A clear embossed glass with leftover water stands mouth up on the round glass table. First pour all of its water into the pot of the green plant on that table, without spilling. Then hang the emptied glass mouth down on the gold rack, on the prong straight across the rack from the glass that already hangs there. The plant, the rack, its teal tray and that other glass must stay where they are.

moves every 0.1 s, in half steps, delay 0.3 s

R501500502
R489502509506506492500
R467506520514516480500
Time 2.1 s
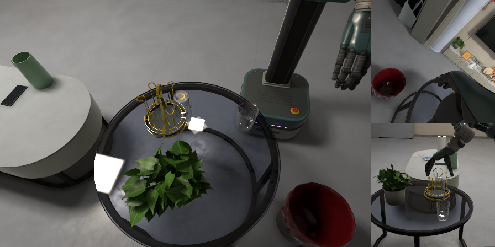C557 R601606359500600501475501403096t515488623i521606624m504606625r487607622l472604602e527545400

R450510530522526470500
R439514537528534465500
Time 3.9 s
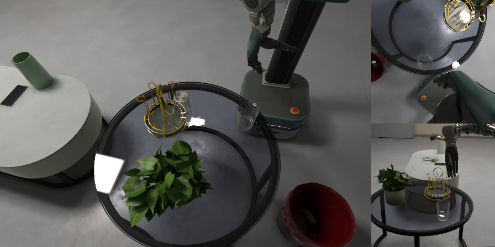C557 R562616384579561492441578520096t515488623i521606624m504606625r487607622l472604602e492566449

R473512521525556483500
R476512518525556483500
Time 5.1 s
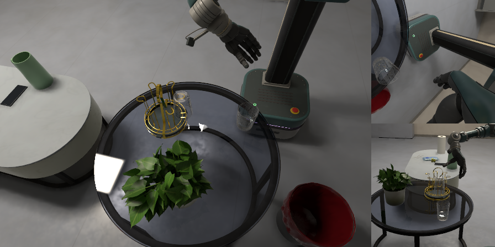C557 R545624392557551436549542577096t515488623i521606624m504606625r487607622l472604602e492571481

R490510501521530463500
R493508501517522467500
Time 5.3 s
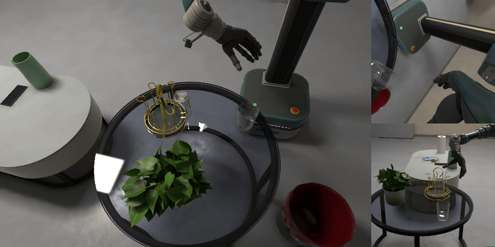C557 R543626392554550432565527571096t515488623i521606624m504606625r487607622l472604602e493571483

R496506501510514478500
R500502500505506490500
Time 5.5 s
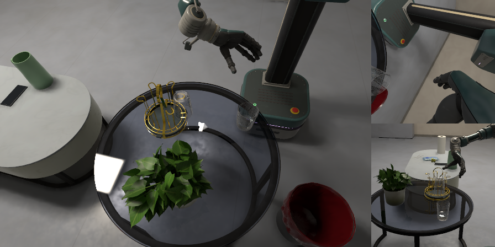C557 R541627392553548430576511564096t515488623i521606624m504606625r487607622l472604602e493571484

hold
hold
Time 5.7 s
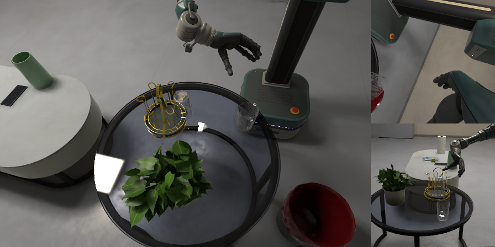C557 R541627392553546429580501560096t515488623i521606624m504606625r487607622l472604602e493571484

hold
hold
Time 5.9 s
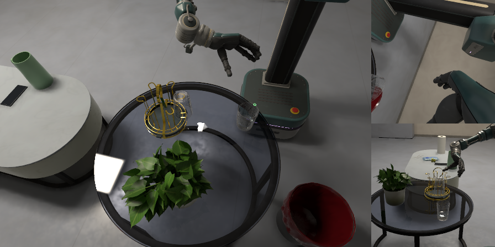C557 R540627392553546429580500560096t515488623i521606624m504606625r487607622l472604602e493571484

hold
R505498503
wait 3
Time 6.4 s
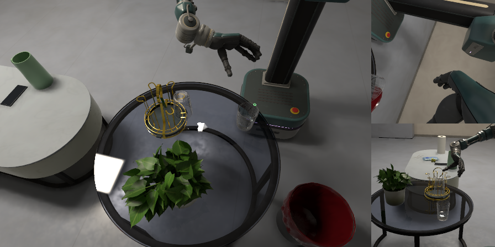C557 R541627392553546429580500560096t515488623i521606624m504606625r487607622l472604602e493571484

hold
R501506502
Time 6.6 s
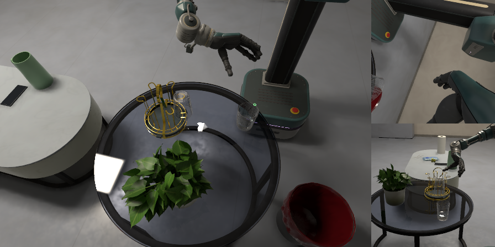C557 R541627392553546429580500560096t515488623i521606624m504606625r487607622l472604602e493571484

R501518502e500520500
R503532500e500536500
R503542500e500546500
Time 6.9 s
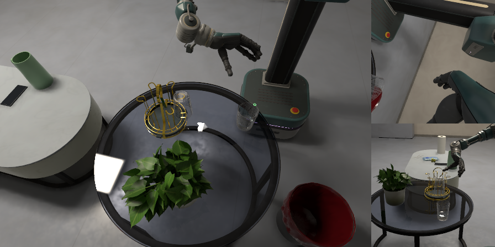C557 R541628392553546429580500560096t515488623i521606624m504606625r487607622l472604602e493571484

R501550502e499546498
R501556502e499548496
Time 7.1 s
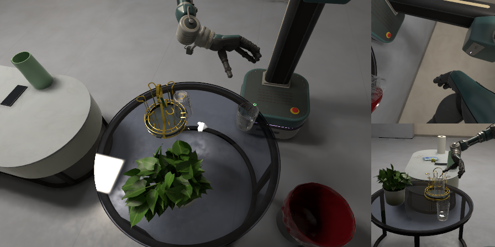C557 R541631392553547429580500560096t515488623i521606624m504606625r487607622l472604602e493575484

R501550502e500546497
R503544500e500544500
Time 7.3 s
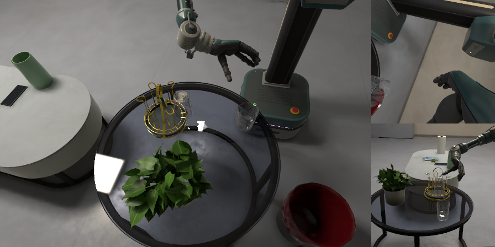C557 R541637392553546429580500560096t515488623i521606624m504606625r487607622l472604602e493580484

R501540502e501544502
R501544502e500546500
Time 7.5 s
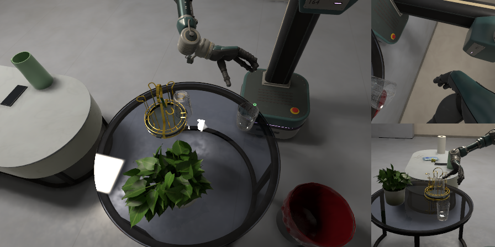C557 R541643392553546429580500560096t515488623i521606624m504606625r487607622l472604602e493585484

R501544502e500546500
R503544500e500546500
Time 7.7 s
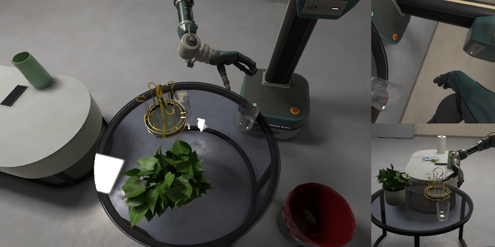C557 R541647392553546429580500560096t515488623i521606624m504606625r487607622l472604602e493590484

R503544500e500546500
R501546502e500546500
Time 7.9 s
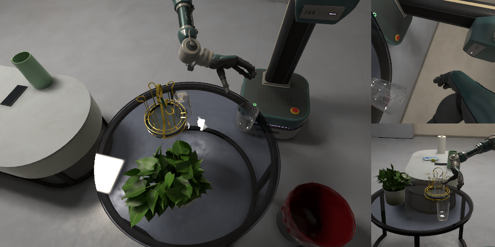C557 R541652392553546429580500560096t515488623i521606624m504606625r487607622l472604602e493595484

R501544502e500546500
R501540502e501546502
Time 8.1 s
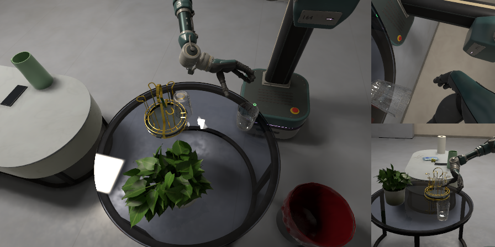C557 R541657392553546429580500560096t515488623i521606624m504606625r487607622l472604602e493599484

R501534502e501546504
R501526502e501536504
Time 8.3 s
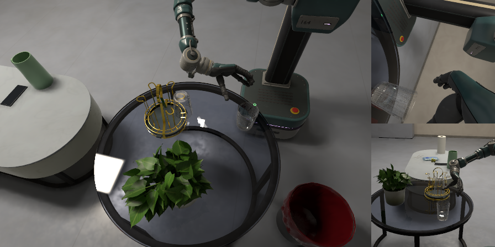C557 R541662392553546429580500560096t515488623i521606624m504606625r487607622l472604602e493604484

R503512500e500518503
R503502500
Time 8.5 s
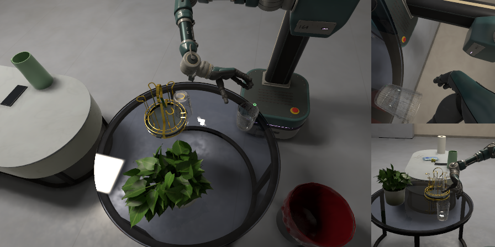C557 R541666392553546429580500560096t515488623i521606624m504606625r487607622l472604602e493609484

hold
hold
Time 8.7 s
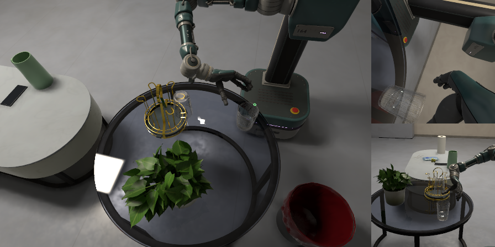C557 R541667392553546429580500560096t515488623i521606624m504606625r487607622l472604602e493612484

hold
R515530495495510497500
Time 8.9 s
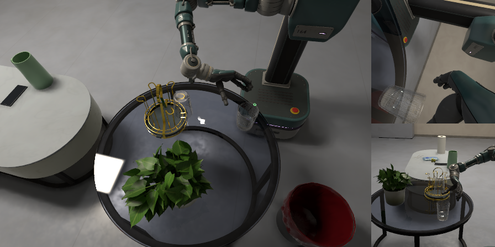C557 R541667392553546429580500560096t515488623i521606624m504606625r487607622l472604602e493611484

R529558488489518494500
R536568474485524492500
R537560463485526492500
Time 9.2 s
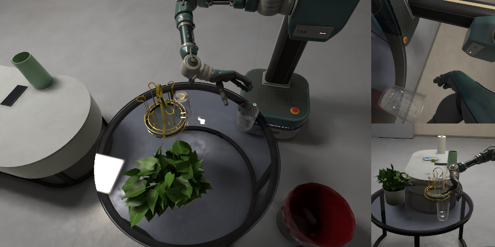C557 R541668392552546428581500559096t515488623i521606624m504606625r487607622l472604602e493612484

R534548457489522494500
R528536460490516495500e494516453
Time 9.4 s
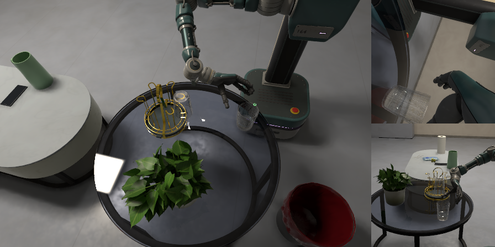C557 R544675390548541422585500553096t515488623i521606624m504606625r487607622l472604602e492613482

R521522466495510497500e496510459
R513512473
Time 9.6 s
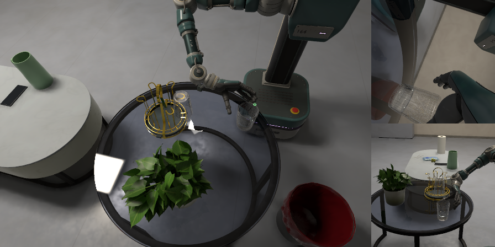C557 R548681386541536416590500544096t515488623i521606624m504606625r487607622l472604602e492615477

R508506485
hold
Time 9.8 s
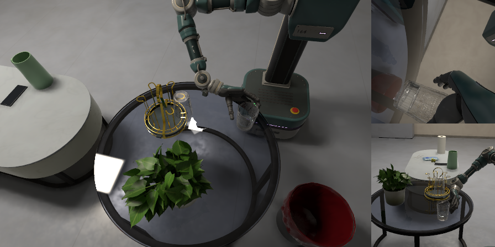C557 R550684381538533413592499540096t515488623i521606624m504606625r487607622l472604602e491616472

hold
hold
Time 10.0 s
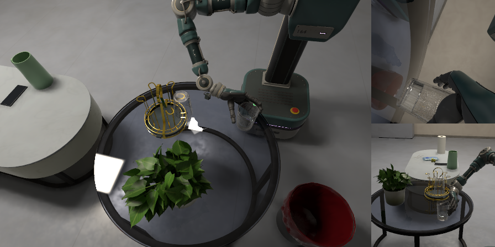C557 R551686379537533413592499539096t515488623i521606624m504606625r487607622l472604602e491617470

Rt500505501i500495501m500495500r500495500l500497502
hold
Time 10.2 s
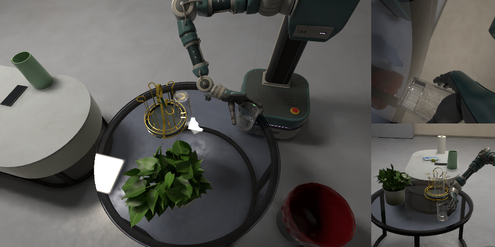C557 R552686378537533413592499539096t515488623i521606624m504606625r487607622l472604602e491617470

Ri500495501m500495500r500495500l500497502
Rt500506500i500494500m500495500r500495500l500496502
Rt500506500m500495500r500495500
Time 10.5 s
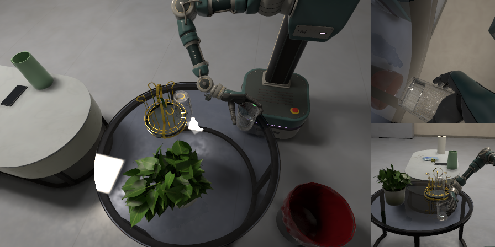C557 R552686378537533413592499539095t515492624i521601625m504603625r488603622l472602604e491617470

Rt500506500i500496500m500495500r500495500l500497501
Rt500506500i500495500m500495500r500495500
Rt500506500i500495500m500495500r500495500
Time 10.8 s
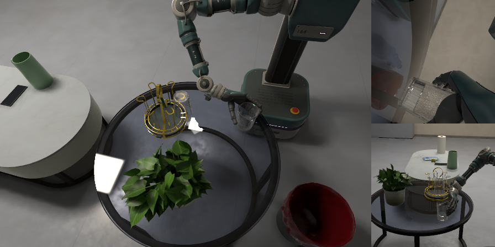C557 R552686378537533413592499539087t515496624i521597626m504599625r488599622l472599605e491617470

Rt500506500i500496500m500495500r500495500l500496502
Rt500506500i500495500m500495500r500495500l501491504
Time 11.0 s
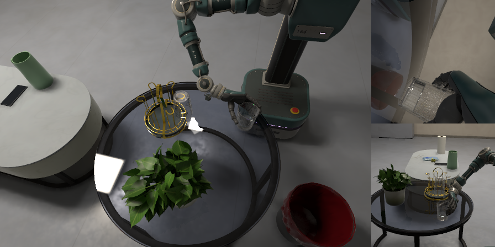C557 R552686378537533413592499539081t515499624i521595625m504596625r488596622l472597606e491617470

Rt500501500i500495500m500495500r500495500l501486503
Ri500495500m500495500r500495500l501494502
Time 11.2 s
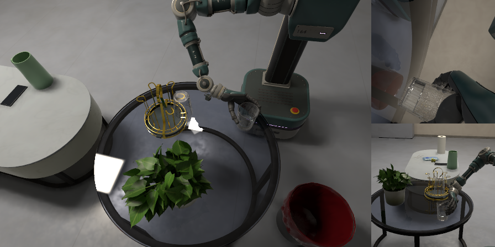C557 R552686378537533413592499539074t515503624i521591625m504593625r488593622l472597606e491617470

R502500499i500495500m500495500r500495500l501505498
Ri500501500m500495500r500495500
